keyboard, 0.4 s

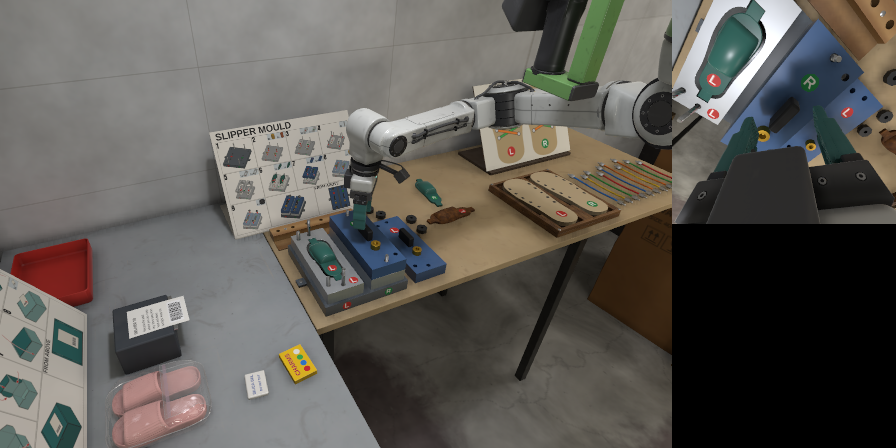R 70 593 865, -1 100 0, 24 0 97, 69. Base. Camera 717, 1 58 81, 100 -1 0

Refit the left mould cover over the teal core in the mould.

> d91 f18 w35 e32 x37
